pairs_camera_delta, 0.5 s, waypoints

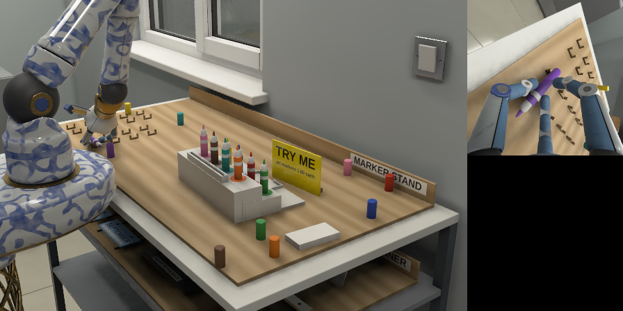R -403 -53 1715, -38 45 81, 51 -63 59, 28, tips 0 -22 146, 20 11 146, -19 11 147. Base. Camera 612, -2 -93 -37

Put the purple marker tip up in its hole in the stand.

position x=+1 y=+7 z=+2 rotation rx=-0.1 ry=+0.1 rz=-0.1 grip=-8 thumb thumb_x=+0 thumb_y=+0 thumb_z=+0 index index_x=-1 index_y=-1 index_z=+0 middle middle_x=+7 middle_y=-4 middle_z=+0 | base forward=+0 left=+0 turn_left=+0.0
